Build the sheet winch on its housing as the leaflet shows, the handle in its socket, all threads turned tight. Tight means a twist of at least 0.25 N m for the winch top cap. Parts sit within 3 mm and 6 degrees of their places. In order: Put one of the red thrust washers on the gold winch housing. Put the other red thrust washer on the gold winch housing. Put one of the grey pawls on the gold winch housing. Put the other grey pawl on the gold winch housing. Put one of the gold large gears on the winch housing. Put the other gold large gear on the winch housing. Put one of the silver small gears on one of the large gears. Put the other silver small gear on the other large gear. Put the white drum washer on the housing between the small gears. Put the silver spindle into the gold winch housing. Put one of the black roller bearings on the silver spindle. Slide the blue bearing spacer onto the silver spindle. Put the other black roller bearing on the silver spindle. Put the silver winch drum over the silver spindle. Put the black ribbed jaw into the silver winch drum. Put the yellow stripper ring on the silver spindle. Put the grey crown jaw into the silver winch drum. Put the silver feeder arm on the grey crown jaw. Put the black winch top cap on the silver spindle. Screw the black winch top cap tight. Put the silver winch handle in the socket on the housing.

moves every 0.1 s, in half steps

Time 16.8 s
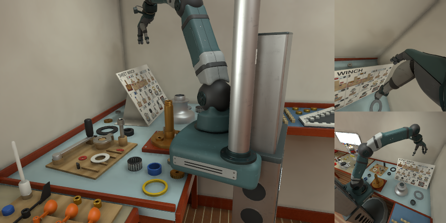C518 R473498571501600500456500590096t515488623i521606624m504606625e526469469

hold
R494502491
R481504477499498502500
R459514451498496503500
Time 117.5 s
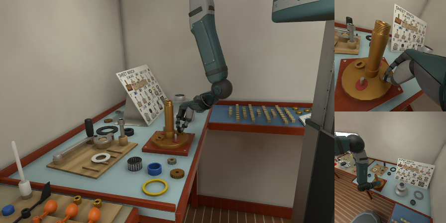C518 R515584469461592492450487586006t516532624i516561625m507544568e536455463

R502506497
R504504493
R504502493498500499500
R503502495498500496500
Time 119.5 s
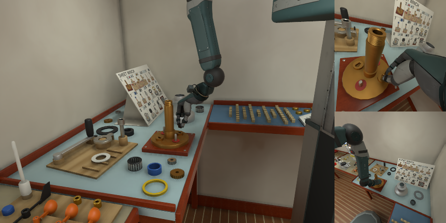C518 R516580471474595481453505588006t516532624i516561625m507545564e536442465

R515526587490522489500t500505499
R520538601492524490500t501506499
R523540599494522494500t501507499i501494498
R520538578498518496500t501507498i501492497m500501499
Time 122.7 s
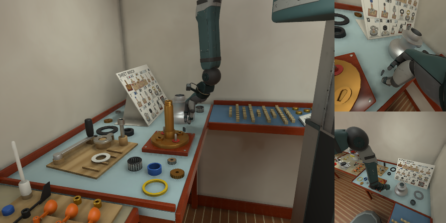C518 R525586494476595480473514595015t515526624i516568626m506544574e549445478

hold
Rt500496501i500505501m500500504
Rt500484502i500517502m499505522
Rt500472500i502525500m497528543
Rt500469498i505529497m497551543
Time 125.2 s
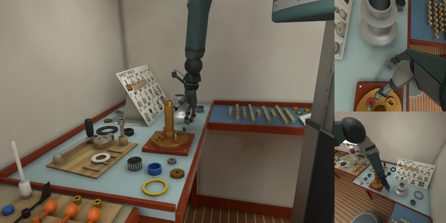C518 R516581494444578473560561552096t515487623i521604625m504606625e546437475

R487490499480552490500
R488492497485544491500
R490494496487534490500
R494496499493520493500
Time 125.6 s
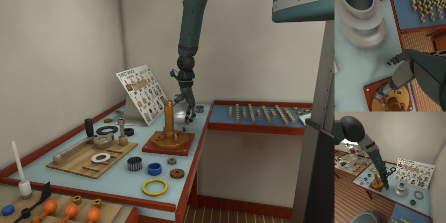C518 R514579494443580481576560525096t515487623i521604625m504606625e544436473

hold
hold
hold
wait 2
R501512503500506500500
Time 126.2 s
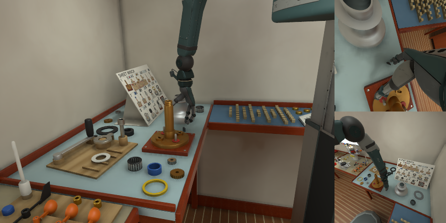C518 R514579494443580482576560524096t515487623i521604625m504606625e544436473

R501522506500514500500
R501530506500512500500
R500530504502506501500
R502528501
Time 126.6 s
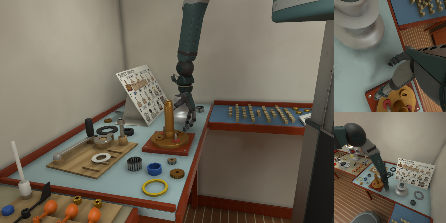C518 R514585495441580486578560519096t515487623i521604625m504606625e544442473

R500522500500502500500
R497514498
R490506496
R490500496500504500500
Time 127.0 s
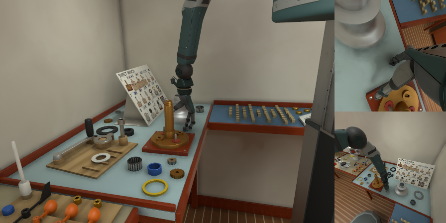C518 R513588495441580486578560518096t515487623i521604625m504606625e543445472

R490500496500510500500
R493500500500520500500
R496500502500526500500
R497500505502528501500
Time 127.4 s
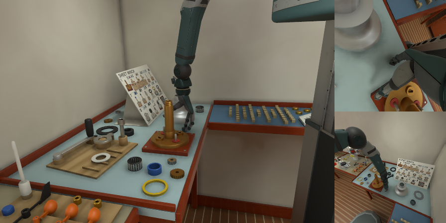C518 R512588495440580495580560506096t515487623i521604625m504606625e542445471

R497500505500526500500
R496500502500518500500
R494500501500510500500
hold
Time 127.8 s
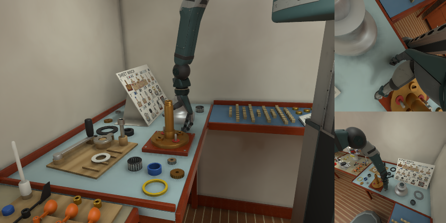C518 R511588496440580502580560497096t515487623i521604625m504606625e542446471

hold
R504500500
R507498500
R506488501
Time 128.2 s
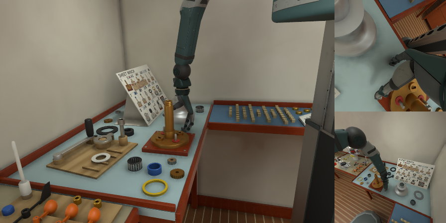C518 R512587496440580502580560497096t515487623i521604625m504606625e542445471

R502476501
R500466500
R500464500
R500476500
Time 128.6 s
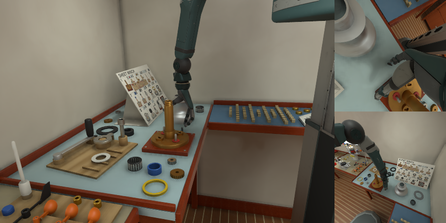C518 R512581496440580502580560497096t515487623i521604625m504606625e542439471

R500490500
hold
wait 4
Rm500495500
Ri498502499m500472496
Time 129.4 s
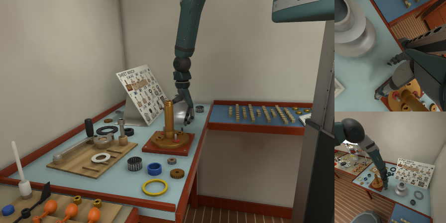C518 R512580496440580502580560497096t515487623i521604625m504605625e542438471

Ri496502499m501446477
Ri495502499m502448460
Rm501469456
hold
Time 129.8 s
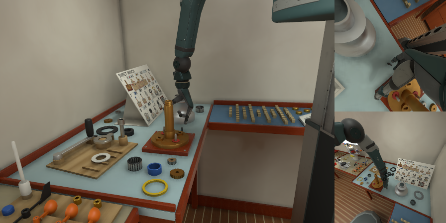C518 R512580496440580502580560497073t515488623i516605624m506546587e542438471

Rm501498488
hold
Rt500509501i500496501
R504502500502488504500t500517502i500489502
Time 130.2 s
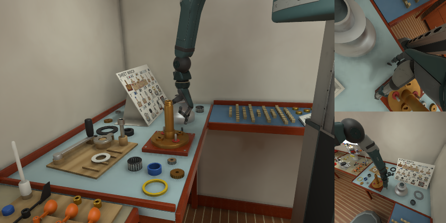C518 R512580496440580502580560497069t515490623i515604624m506544575e542438471

R509504501507474507500t500516501i500488501
R513506501513460510500t500512500i500487500
R516506501517452511500t500511500i500489500
R517508499520446510500t500513500i500488500
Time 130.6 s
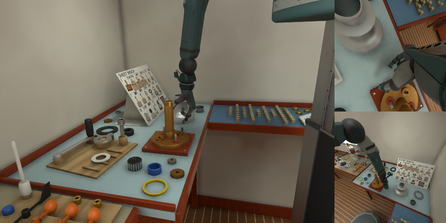C518 R514581496436576492574564522043t515508624i516587625m506544575e544438473

R517508499523446509500t500513500i500488500
R515506498524446508500t500510500i500489500
R515506498523448505500t500508500i500488500
R514506499525448501500t500500499i500497500m500500499
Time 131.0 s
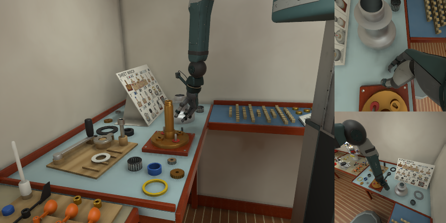C518 R517583495438575479554561558022t515522625i516573626m507544575e546439475

R513506498528448501500t500505499i500493499m500500497
R514506497528448501500t500499500i500498500m499500500
R512506496529450499500t500503500i500495499m499500500
R512506496530450497500i499500500m500500502
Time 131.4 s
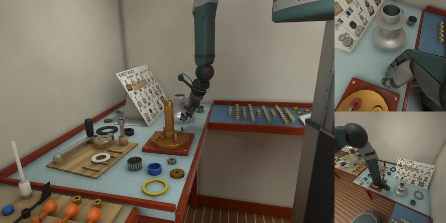C518 R520584494447580473527546584018t515523624i516568625m506544573e548442477

R512506496532450494500i500498500m500500501
R512504496532452494500i500501500
R510504495533454492500t500502500i500497500
R509504494529460492500t500501500i499500500
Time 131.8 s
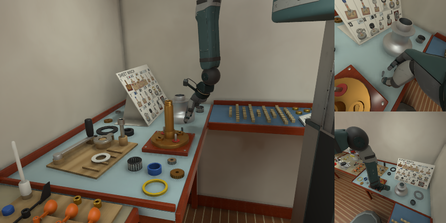C518 R523585494460589476497524597015t515525624i516567625m506543574e549445478

R506504494523468493500t500502500i500497500
R505502496514482497500t500500501i500501500
hold
Rt500499500
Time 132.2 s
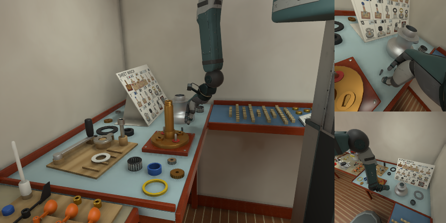C518 R525586493466592481483514598014t515526625i516567625m506543574e549447478

R498500499500500500500
R497500501
R489504503499502502500
R480508506500504504500
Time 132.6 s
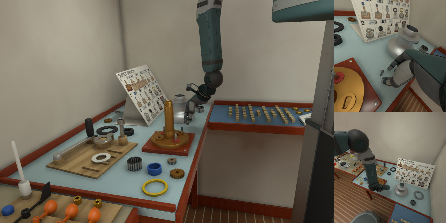C518 R523587493465592481483514598015t515526624i515567625m506544574e549447477

R477516507499504506500
R480522506499504506500
R485526505
R493528503
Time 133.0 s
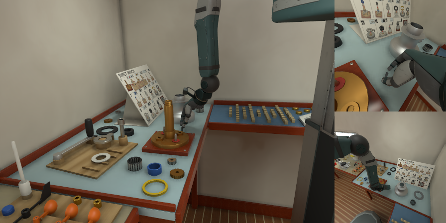C518 R519591495462591481485514598015t515526624i515567625m506544574e548452476

R499526502
R501522498
R500512500
hold
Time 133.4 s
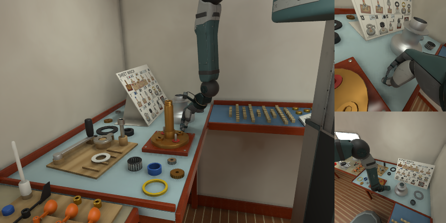C518 R519595495462591481485514598015t515526624i515567625m506544574e548457475

hold
Rt500505500i500496500
hold
Rt500505500i500496500
Rt500504500i500495500
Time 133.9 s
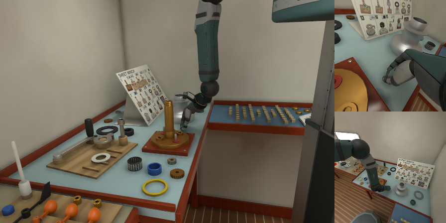C518 R519595495462591481485514598008t515531624i516564625m506544574e548457475

Rt500504500i500495500
Rt499500500i500499500
Rt500504498i500496498m500500498
Rt500505498m500500497
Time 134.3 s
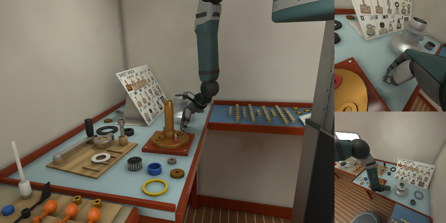C518 R519595495462591481485514598007t515531624i515562625m506544573e548457475

Rt501507499i501494499m500500497
Rm500500497
Rm500500497
Rm500500497
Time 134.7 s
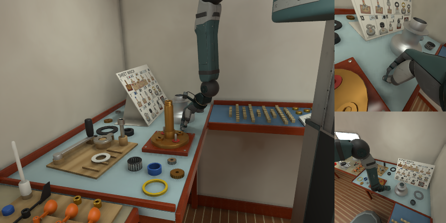C518 R519595495462591481485514598006t515532625i516562626m506544570e548457475

Rt500505498m500500497
hold
hold
R500486500
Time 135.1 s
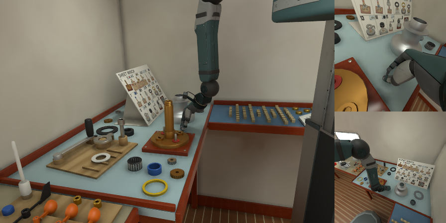C518 R519595495462591481485514598006t515532624i516561626m506544567e548457475

R500472500
R500466500
R500468500
R500480500
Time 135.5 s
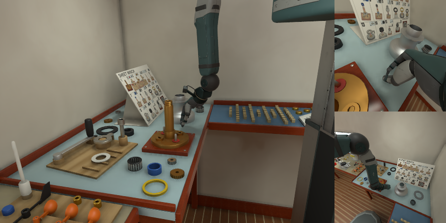C518 R519588495462591481485514598006t515532624i516561626m506544567e547450476

hold
hold
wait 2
B498500501
B495500501
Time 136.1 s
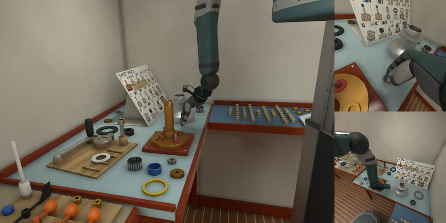C518 R519588495462591481485514598006t515532624i516561626m506544567e548449476

B493500500
hold
hold
R498500499
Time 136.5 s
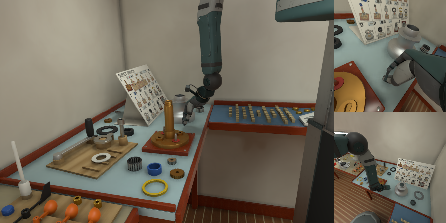C518 R521588495462591481485514598006t515532624i516561626m506544567e549450476

hold
hold
R501498498
R496490483504494500500
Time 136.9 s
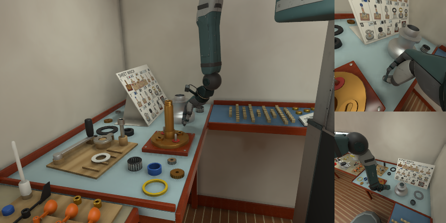C518 R521588495462591481485514598006t515532624i516561626m506544567e549449476

R490478463512484503500
R485466429522472506500
R484460401527464510500
R481476390529462511500
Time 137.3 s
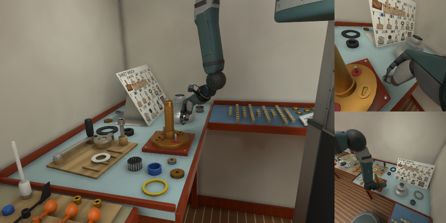C518 R519581482461591487467500594006t515532624i516561626m506544567e543447470

R481496397526464511500
R488510429516476508500
R493514463507488504500
R495510485
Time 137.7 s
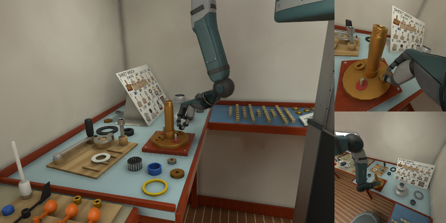C518 R516582468459591491451486586006t515532624i516561626m506544567e537454462

hold
hold
hold
R494504506t501507499i501493498m500500499
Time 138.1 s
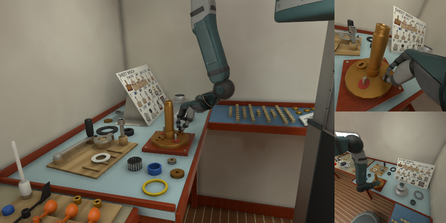C518 R516582467458590491451486586006t515532624i516561626m506544567e537455461

R491508511499502502500t501510498i501490497m500500498
R493508507i501489496m500500497
R499508502t501511497i502488496
R502506497m500501498
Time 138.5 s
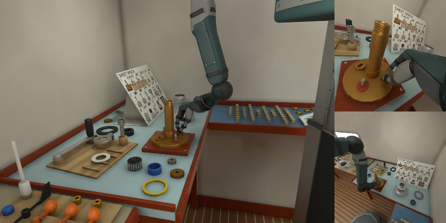C518 R515584468458590491451486586005t516532624i516561625m506544565e537456461

R503504495t501510497i502491497m500501498
R504502493t500506498i500494498m500501499
R503502495499500497500t500505499i500495499m500500501
R501500498494500491500m500499503
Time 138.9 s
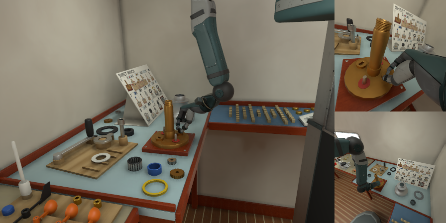C518 R515585467458590490451487586006t516532624i515561626m506545563e537457461

R497500501488502485500i501494498
R496500502486502484500i501493498
R496500502488502485500
R499500502492502490500
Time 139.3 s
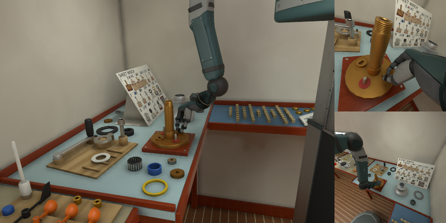C518 R515585467467593483451499587006t516532625i516562626m506544566e537451462

hold
hold
hold
Rt500502499i500496499
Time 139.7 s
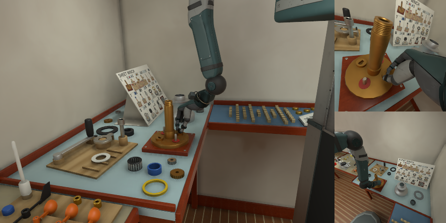C518 R515585467468593482452501588006t516532625i516562626m506544566e537450462

Rt499500500i500499500
Rt500498500i500502500
Rt500496500i500504500
Rt501494500i500505500m500500502
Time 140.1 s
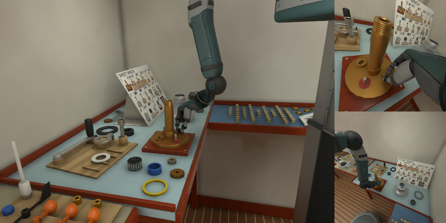C518 R515585467468593481452501588009t515530625i515564626m506544566e537450462

Rt500496500i500503500m500498504
Rm500499504
Rm500499504
R499492502
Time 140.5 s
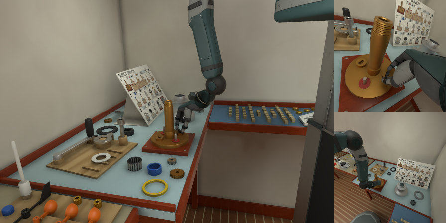C518 R515585467468593481452501588014t515526625i516567626m506543570e537450462

R499478502m500500502
R495466504501498498500m500500502
R491460511503494495500m500501502
R476464523506486487500
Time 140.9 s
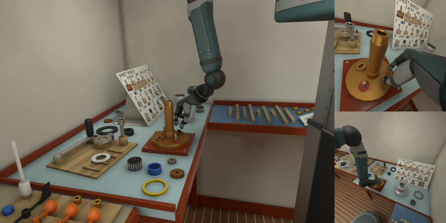C518 R514579468470594482450501587014t515526625i516567626m506543573e537443462

R454472540508478479500m500501501
R429484550510468473500
R406498553510462469500
R389512542511458471500
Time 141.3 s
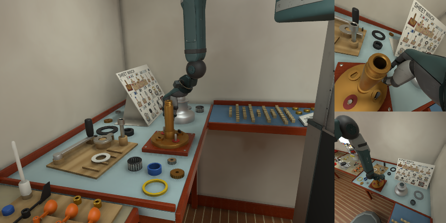C518 R502576478491598484434506575014t515526625i516567626m506543574e536436461

R382520528510456476500
R382526512512456481500
R386526498512456484500
R406524489511464490500
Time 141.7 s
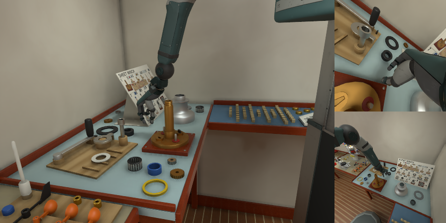C518 R478581482511599492415513551014t515526625i516567626m506543574e532446455

R435518488508474495500
R466512491504486498500
R487506494
R497502498
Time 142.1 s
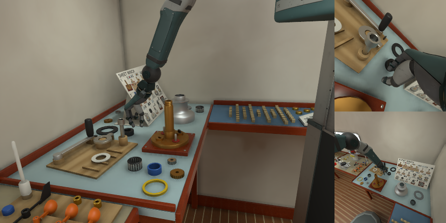C518 R469584480515599497410514540014t515526625i516567626m506543574e531453452

hold
hold
B504500500
B514500500
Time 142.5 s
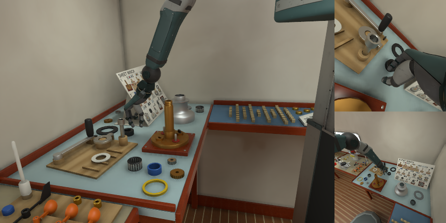C518 R468583480514599497410514541014t515526625i516567626m506543574e531453452

B529500500
B543500500
B554500499
B560500499
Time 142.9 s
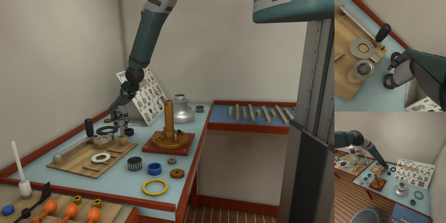C518 R449584480514599497410514541014t515526625i516567626m506543574e514453451

B560500499
B556500500
B547500500
B534500500
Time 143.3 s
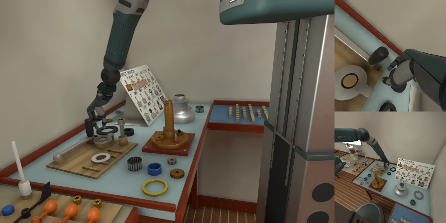C518 R427584480514599497410514541014t515526625i516567626m506543574e491453451

B519500500
hold
hold
hold
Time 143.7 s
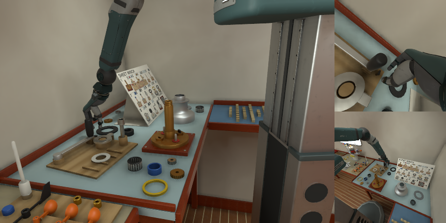C518 R425584480514599497410514541014t515526625i516567626m506543574e487453451

hold
hold
R497500498
R494500494500498500500
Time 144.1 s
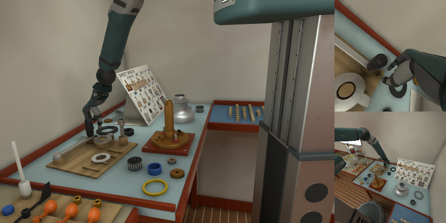C518 R424584479514599497410514541014t515526625i516567626m506543574e487453451

hold
hold
hold
hold
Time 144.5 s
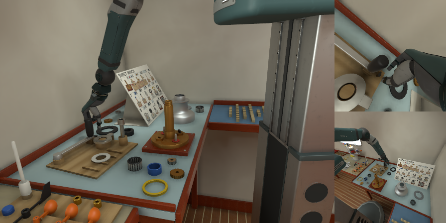C518 R423584479514599497409514540014t515526625i516567626m506543574e486454450

hold
R511488505500502500500
R527474510500504500500
R552458518502508501500
